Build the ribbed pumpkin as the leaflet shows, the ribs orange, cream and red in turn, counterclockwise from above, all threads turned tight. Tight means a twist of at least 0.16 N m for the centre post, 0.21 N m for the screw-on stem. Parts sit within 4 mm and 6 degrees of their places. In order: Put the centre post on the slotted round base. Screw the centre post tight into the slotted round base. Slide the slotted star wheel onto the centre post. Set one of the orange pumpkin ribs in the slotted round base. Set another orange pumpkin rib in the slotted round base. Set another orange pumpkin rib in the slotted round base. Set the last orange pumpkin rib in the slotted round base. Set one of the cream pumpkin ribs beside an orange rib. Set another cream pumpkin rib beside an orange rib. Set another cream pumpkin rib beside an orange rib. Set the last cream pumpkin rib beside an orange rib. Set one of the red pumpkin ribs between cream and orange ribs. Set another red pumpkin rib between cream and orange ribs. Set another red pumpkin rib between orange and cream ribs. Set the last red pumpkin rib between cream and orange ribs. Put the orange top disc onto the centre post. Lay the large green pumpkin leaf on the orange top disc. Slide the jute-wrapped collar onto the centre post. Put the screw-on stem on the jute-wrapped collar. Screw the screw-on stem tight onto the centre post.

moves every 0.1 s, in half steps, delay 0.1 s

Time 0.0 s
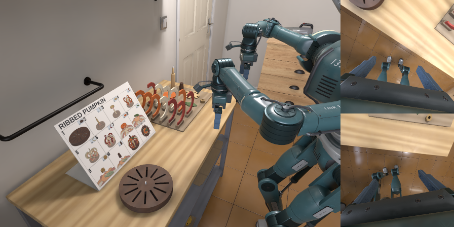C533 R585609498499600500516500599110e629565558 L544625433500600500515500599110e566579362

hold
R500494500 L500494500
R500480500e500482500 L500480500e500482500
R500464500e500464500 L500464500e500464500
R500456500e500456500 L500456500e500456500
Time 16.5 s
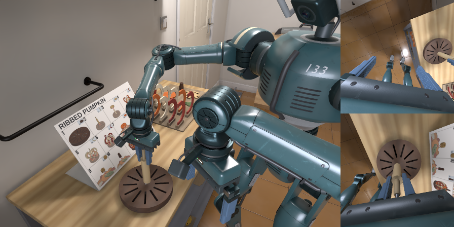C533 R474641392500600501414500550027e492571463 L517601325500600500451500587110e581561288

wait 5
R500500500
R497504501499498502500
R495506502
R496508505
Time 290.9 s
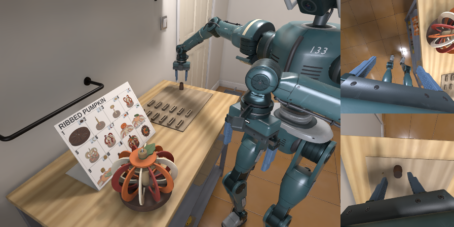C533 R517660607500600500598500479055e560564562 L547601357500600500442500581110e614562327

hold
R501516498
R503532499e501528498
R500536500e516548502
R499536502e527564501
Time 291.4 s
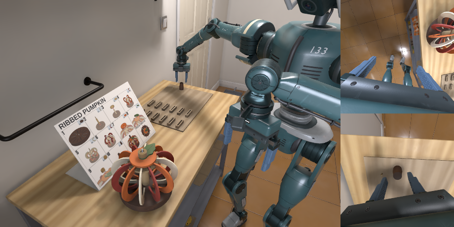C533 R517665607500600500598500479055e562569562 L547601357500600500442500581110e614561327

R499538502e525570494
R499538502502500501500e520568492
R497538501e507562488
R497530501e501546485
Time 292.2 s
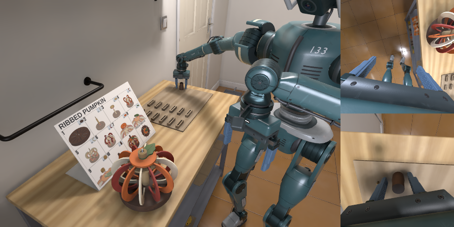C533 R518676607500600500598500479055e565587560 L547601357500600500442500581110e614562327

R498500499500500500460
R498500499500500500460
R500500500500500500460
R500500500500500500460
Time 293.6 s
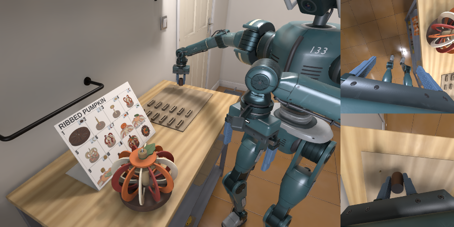C533 R516664599500600500599500488031e574577564 L547601357500600500442500581110e614562327

R477476381498460499500
R477476377498460499500
R477476377498460499500
R475476376498458499500e489482500
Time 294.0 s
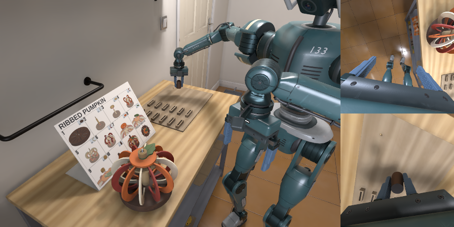C533 R510658573500600501598500518031e577569565 L547601357500600500442500581110e614562327

R475474376498458499500e485488499
R476474379500458500500e474494497
R476474379500458500500e462492495
R476476379498460499500e456498493
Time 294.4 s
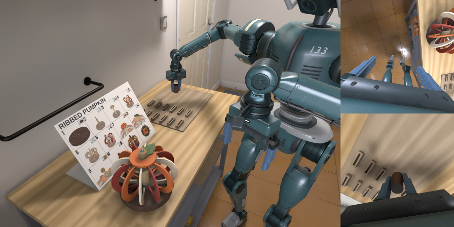C533 R505652547500600501588500548031e571567564 L547601357500600500442500581110e614561327

R476476379498460499500
R475474380498460499500
R477474381500458500500
R477474381500458500500
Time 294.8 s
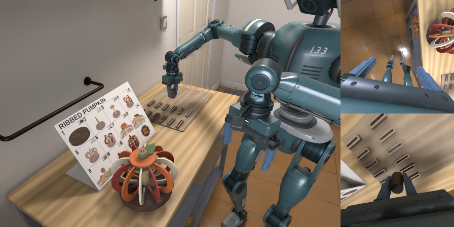C533 R499647521500600501569500572031e557566561 L547601357500600500442500581110e614561327

R476476379498460499500
R476476379498460499500
R475474380500460500500
R475474380500460500500
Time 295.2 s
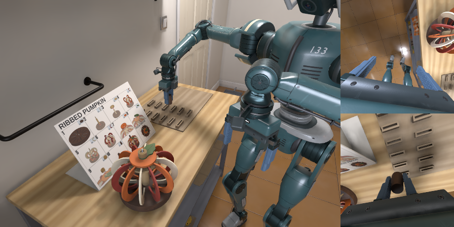C533 R494641494500600501544499590031e538565551 L547601357500600500442500581110e614561327

R475474380498460499500
R475474380498458499500e420488420
R475474380497458501500e426482411 Le502498501
R475476380499460502500e435480404
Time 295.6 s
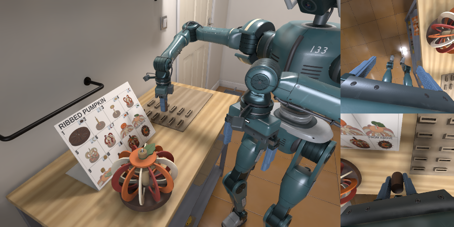C533 R488636468500600500515500599031e521563533 L547601357500600500442500581110e614561327

R475474380499460502500
R473474380500458500500
R475474380498460499500
R475476380498460499500
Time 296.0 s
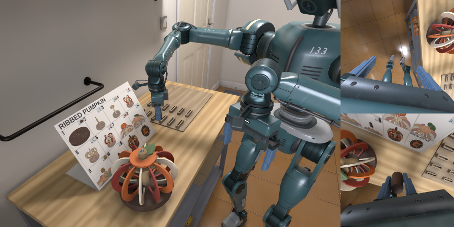C533 R483630442500600500484500599031e510560510 L547601357500600500442500581110e614562327

R476474379499460502500
R475476380499458502500
R473474380497458501500
R475476382500460500500
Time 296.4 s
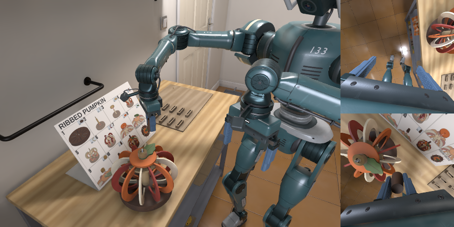C533 R477624416500600500455500589031e507559484 L547601357500600500442500581110e614562327

R476480389499464502500
R480488403499468502500
R486508438499478502500
R492524469499490502500
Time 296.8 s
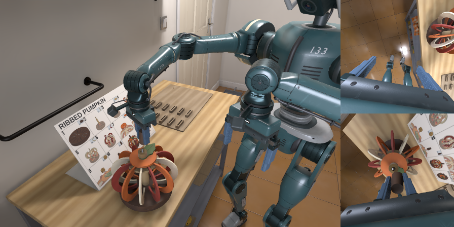C533 R473622396500600501435500576031e512562460 L547601356500600500442500581110e614562327

R494520494
R497508501
hold
R500500500500500500500
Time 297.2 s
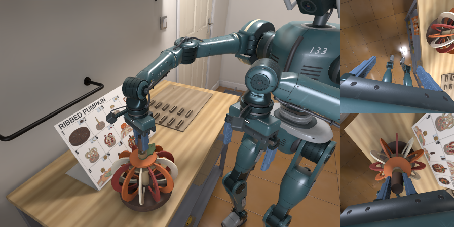C533 R473625395500600500435500576031e513563458 L547601357500600500442500581110e614562327

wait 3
R498500499
R496502499
R497504497
R499508497
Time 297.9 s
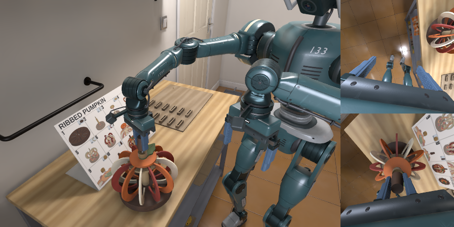C533 R472625395500600500435500576031e513564457 L547601357500600500442500581110e614562327

R498510499
R499512502
R500512500
R500512500
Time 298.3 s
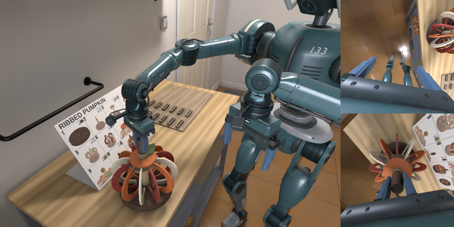C533 R472627395500600500434500576031e513565457 L547601357500600500442500581110e614562327

R498508499
hold
R498502499
hold
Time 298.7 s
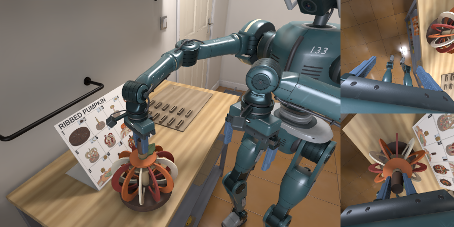C533 R472628395500600500435500576031e513565456 L547601357500600500442500581110e614562327

hold
hold
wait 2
R498502499500546500500
R498502499500590500500
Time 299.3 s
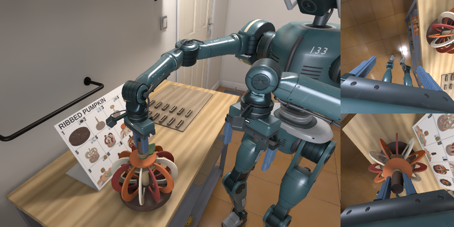C533 R472628395500600500444500583031e513565457 L547601357500600500442500581110e614562327

R498502499500608500500
R498502499500606500500
R498502499500582500500
R499502497501554498500
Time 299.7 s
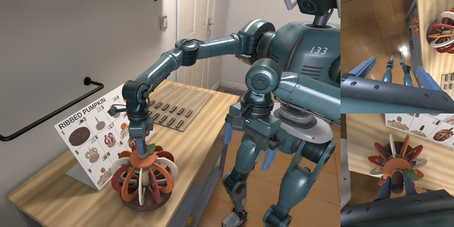C533 R472628395500600500513500599031e513565457 L547601357500600500442500581110e614562327

R499502497501540498500
R499502497500538500500
R499502497500538500500
R499502497500542500500
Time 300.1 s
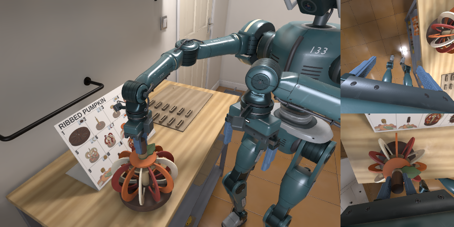C533 R472628395500600500540500592031e513565457 L547601357500600500442500581110e614562327

R499502497502566501500
R499502497502594501500
R499502497502608501500
R499502497500606500500
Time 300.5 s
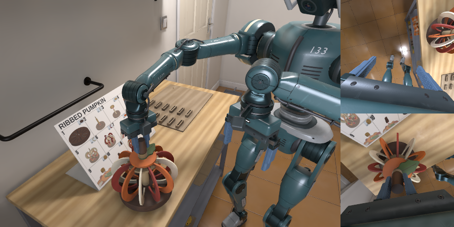C533 R472628395500600501586500552031e513564457 L547601357500600500442500581110e614562327

R497502497500582500500
R497502497500554500500
R496502499500540500500
R497502501500538500500
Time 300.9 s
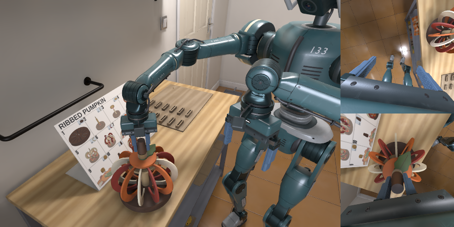C533 R472628394500600500600500508031e513564456 L547601357500600500442500581110e614562327

R497502501500538500500
R496502501500542500500
R496502501500568500500
R496502501502596501500
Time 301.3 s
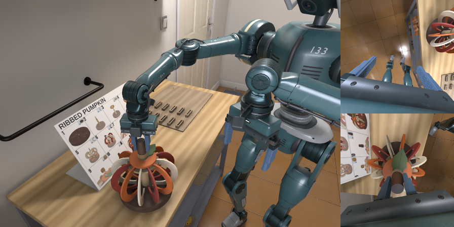C533 R472628394500600500596500472031e513564457 L547601357500600500442500581110e614562327

R495502502503608499500
R495502502500610500500
R495502502502612501500e500492500
R495502502502608501500
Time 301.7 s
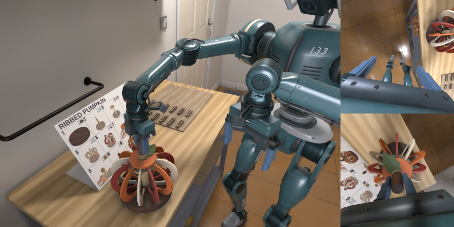C533 R473628394500600500547500412031e514563456 L547601357500600500442500581110e614561327

R495502502502582501500
R494502504502554501500
R494502504502540501500
R494502504502538501500
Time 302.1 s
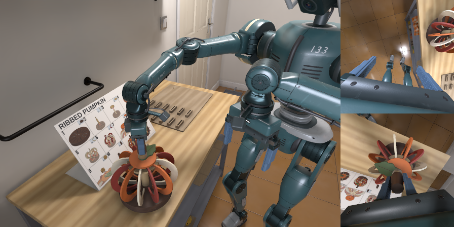C533 R473628394500600500502500400031e514563456 L547601357500600500442500581110e614561327

R494502504502538501500
R494502504502544501500
R494502504502568501500
R495502507503594499500
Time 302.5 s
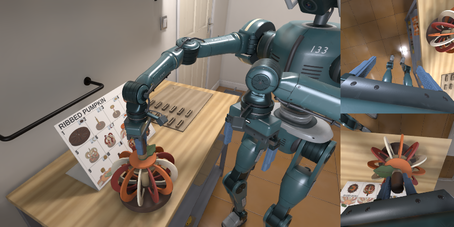C533 R473628394500600499466499406031e514563456 L547601357500600500442500581110e614561327

R495502507504608499500
R495502507504612499500
R495502507504612499500
R495504507503612499500
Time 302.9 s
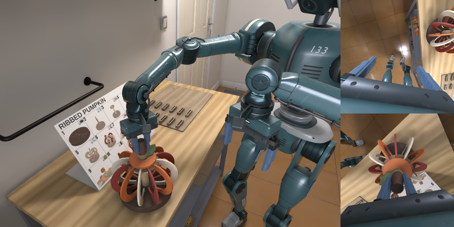C533 R472628394500600499409500459031e514562456 L547601357500600500442500581110e614561327

R495504507503612499500e501492496 Le502500501
R496504505503604499500
R498502506503566499500
R498502506503526499500
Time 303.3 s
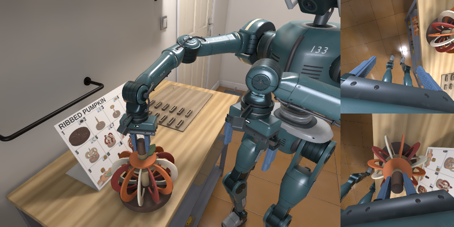C533 R472628394500600499403500525031e514561455 L547601357500600500442500581110e614561327

hold
hold
R500500500500500500500
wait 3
R499502504500496500510
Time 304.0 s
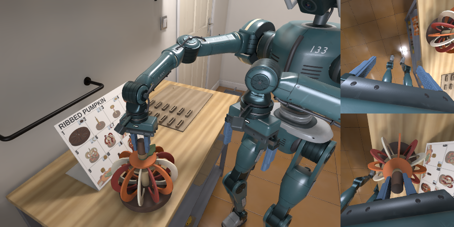C533 R472628394500600500404500527031e514561455 L547601357500600500442500581110e614561327

R498502506500484500500
R498502506500446500500
R500502500500406500500
R501500498500386500500
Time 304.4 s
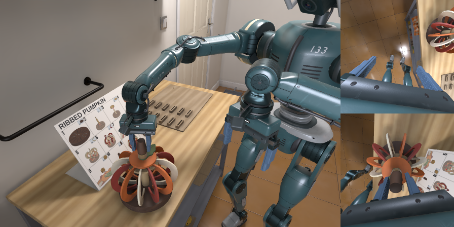C533 R472628395500600500401500489041e514561456 L547601357500600500442500581110e614561327

R501500498500380500500
R500500500498380499500
R500500500498382499500
R500500500497382501500
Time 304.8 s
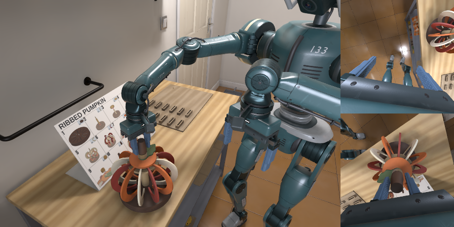C533 R472628394500600500446500416041e514563455 L547601357500600500442500581110e614561327

R500500500497382501500
R500500500499380502500
R498500499500380500500
R501500498498382499500
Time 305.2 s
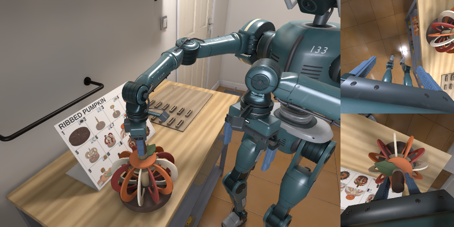C533 R472628394500600501531501405041e514563456 L547601357500600500442500581110e614561327

R500502500498382499500
R500502500497382501500
R501500498497382501500
R500500500500380500500
